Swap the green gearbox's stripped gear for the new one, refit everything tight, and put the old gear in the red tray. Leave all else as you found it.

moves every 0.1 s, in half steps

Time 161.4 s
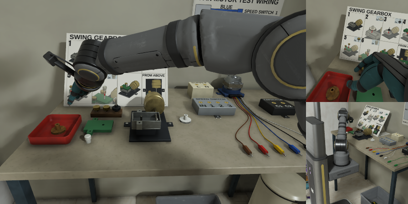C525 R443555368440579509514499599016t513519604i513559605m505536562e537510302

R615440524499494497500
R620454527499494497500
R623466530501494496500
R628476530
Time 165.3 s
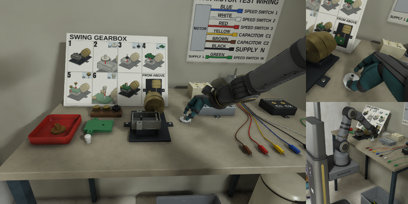C525 R529578389444583502498496600016t513519604i513559605m505536562e570497300

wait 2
Rt500502500i500498500
Rt500504500i500496500
Rt500504500i500496500
Rt500504500i500496500
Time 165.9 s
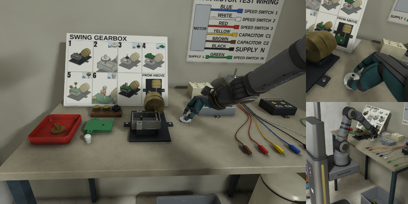C525 R529579389444583502498496600011t513522604i513556605m505536562e570497300

Rt500504500i500495500
hold
Rt499503500i500495500
Rt500503500i501495500
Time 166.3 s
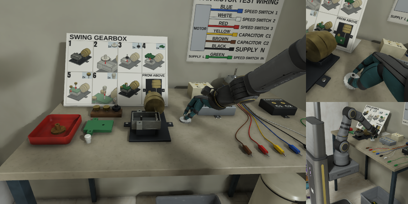C525 R529579389444583502498496600005t513526604i513552605m505536562e570497300

Rt500503500i501495500
Rt500501500i500499500
Rt500505499i500495498m500500499
Rt501510497i501490496m500500498
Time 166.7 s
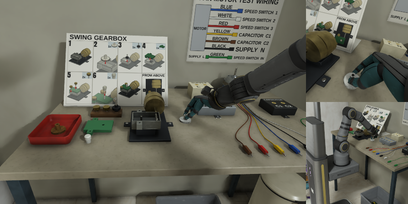C525 R529579389444583502498496600003t513527605i513549606m505536562e570497300

R500498500t501513496i502487495m500500497
R500492500
R500482500t501513495i502487495m500500497
R498464499
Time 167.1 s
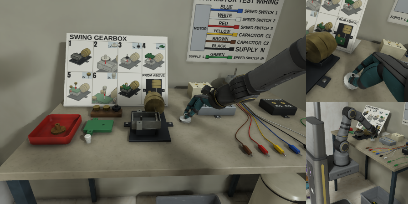C525 R529577389444583502498496600002t513528604i513548605m506536559e570497299

R492446494500498500500m500500497
R479424488500494500500
R467408482500492500500
R451402473500492500500m500500497
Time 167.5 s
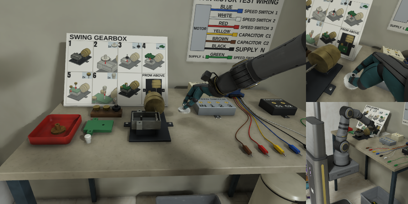C525 R526568388444583501496496600002t513528604i513548605m506536557e571495292

R437408464500492500500
R422424455498492499500
R411442450500494500500
R401470446499494502500m500501499
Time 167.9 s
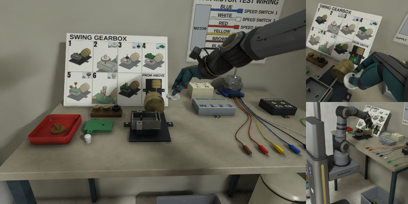C525 R512551380444583498490496599002t513528604i513548605m506536554e571494285

R398496444499492502500
R404526448499492502500
R417548455499492502500
R441554466500494500500
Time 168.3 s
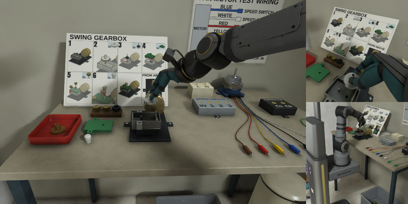C525 R495554370444583495486496599002t513528604i513548605m506537553e569494285

R464548478500496500500
R484530489
hold
hold
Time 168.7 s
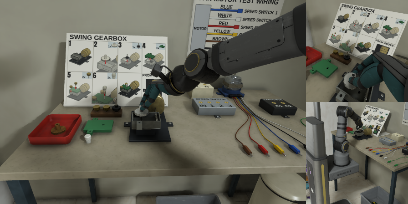C525 R490560367444583494484496599002t513528604i513548605m506537553e568495288

hold
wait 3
R503498502
hold
hold
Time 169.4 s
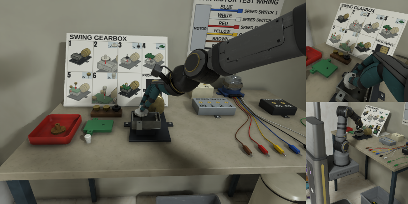C525 R490560367444583494484496599002t513528604i513548605m506537553e568495288

hold
R502500501
R502504501
R502508501
R501510503
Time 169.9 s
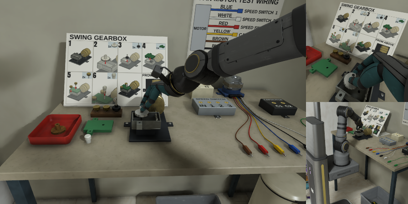C525 R490561367444583494484496599002t513528604i513548605m506537553e568495288

R499512502502500501500
R500512500
R502512501
R502510501
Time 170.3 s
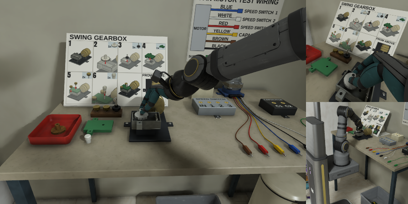C525 R490563367444583495484496599002t513528604i513548605m506537553e567495289

R502510501
R502512501
R502512501
R502512501
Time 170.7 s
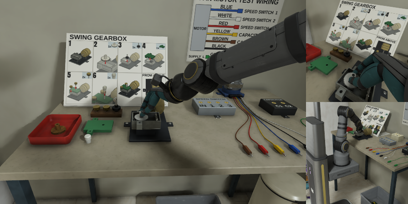C525 R490566367444583495484496599002t513528604i513548605m506537553e567495290

R502510501
R502510501
R502510501
R502508501t502513496
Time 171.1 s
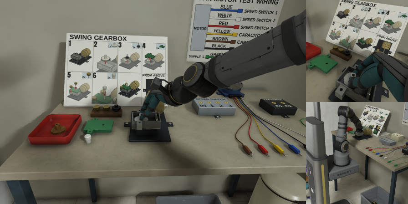C525 R490568367444583495484496599002t513528604i513548605m506537553e567495291

hold
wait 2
R502500501t501507498i501494498
Rt499500500i500499500
R502498501t500499500i500501500
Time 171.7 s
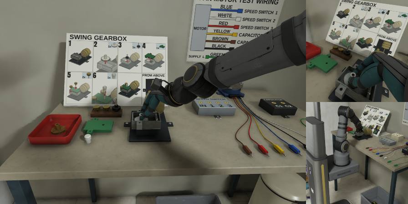C525 R490568367444583495484496599004t513527604i513549605m506537553e567495291

Rt500498500i500502500
R502496501t500498500i500502500
R502494501t500497500i500503500
R503490502t500494500i500507500m500500502
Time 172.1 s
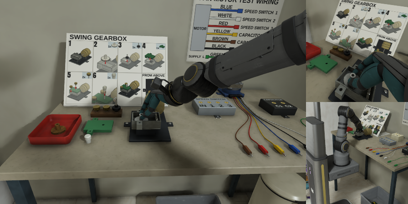C525 R490567368444583495484496599008t513524604i513552605m506537553e567495291

R506486502t500496500m500497504
R509480501m500499506
R510472502t500499500i500503500m500500505
R506464509499506502500m500501505
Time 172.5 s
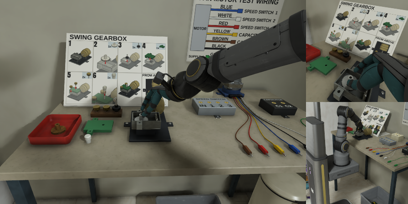C525 R491563368444583495485496599013t513521604i513558605m506536559e568495289

R495458521498512503500
R475466543499520504500
R455480564501526506500
R440504580500532507500
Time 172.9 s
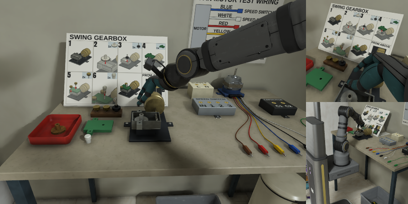C525 R488558374442581500495496600014t513521604i513558605m506536562e566495292

R433522582500534507500
R435538579500534507500
R438540571503530507500
R451536556503526507500
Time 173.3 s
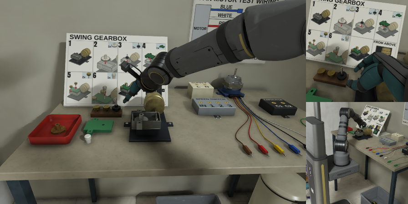C525 R476564388440579511514497599014t513521604i513559605m506536562e551502301

R464526541502518504500
R481514523501512503500
hold
hold
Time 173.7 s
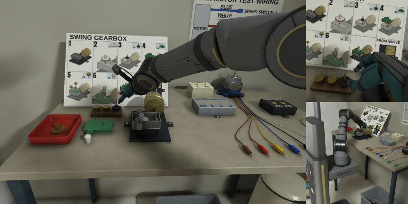C525 R471567394440578517523497597014t513521604i513559605m506536562e543507304

hold
hold
R499504502t500501500i500499500
R496506502t500506499i500494499m500500499
R489510505t500501500i500499500m499500500
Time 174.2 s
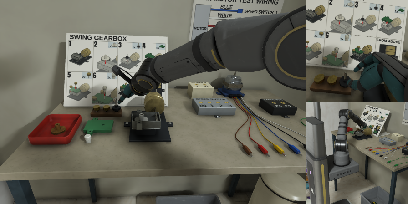C525 R470568394440578517523497597012t513522604i513557605m506536562e542507304

R487514505t500506499i500494499m500500499
R484516506t499498501i499502501m500500501
R484516506
R487514505t500497501
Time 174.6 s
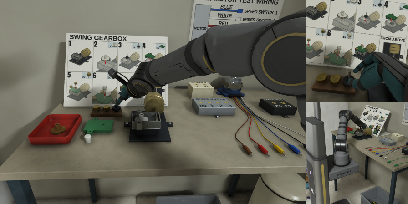C525 R467571395440578517523497597010t513523604i513556606m506536562e540509305

R489510505i500501500
R493508503
R496504502
R499504502
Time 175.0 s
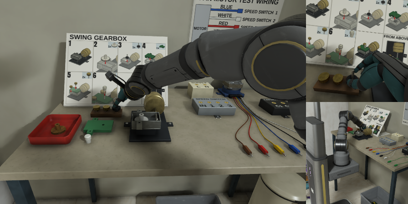C525 R466572395440578517523497597012t513522605i513557606m506536562e538511306

R502504501
R502504501
R502504501
R502504501
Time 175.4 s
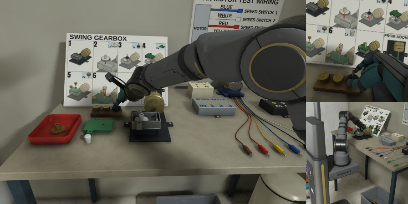C525 R465573396440578517523497597012t513522605i513557606m506536562e537511306

R502504501
R503504499
hold
hold
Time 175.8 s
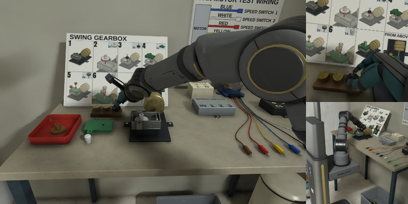C525 R465574395440578517523497597012t513522605i513557606m506536562e537512306

R502500501
hold
Rt499500500
hold
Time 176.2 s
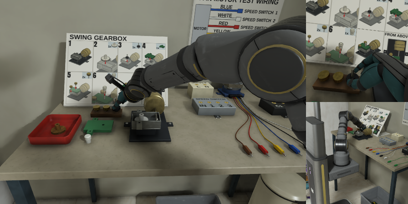C525 R465574395440578517523497597012t513522605i513557606m506536562e537512306

Rt499504500i500496500
Rt499506500i500494500
Ri500494500
Rt499503499i500496499
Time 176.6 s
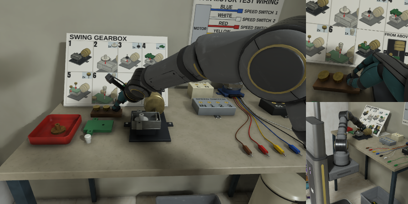C525 R465574395440578517523497597010t513523605i513555606m506536562e537512306

Rt500508497i501492497m500500499
Rt500512496i502489496m500500497
Rt500514495i502487495
Rm500500497
R502498501m500500497
hold
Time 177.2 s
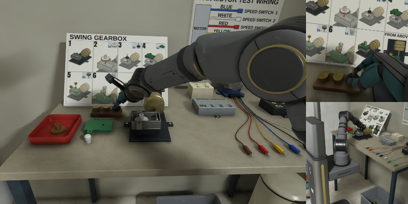C525 R465574395440578517523497597008t514525604i513553605m506537558e537512306

Rm500500497
R502496501t500510497i501491497
R502494501t500506499i501494499m500500497
R502482501
R503470499m500501499
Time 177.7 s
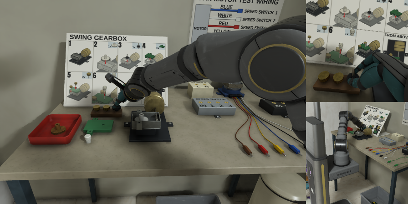C525 R465573396440578517523497597008t513525605i513553606m506537555e537511306

R514456490502500501500i501494498
R528452478
R552450456502500504500
R573452437502500504500
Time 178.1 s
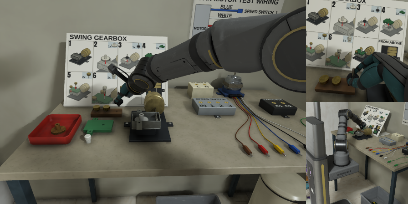C525 R468566393439577518523496597008t513525605i513553605m506538554e543506301

R591460422502500504500t500507498i501494498
R600472416502500504500t500509498i501492498
R601488414501500506500t500510497i501491497m500500499
R596500418t501511497i501490497
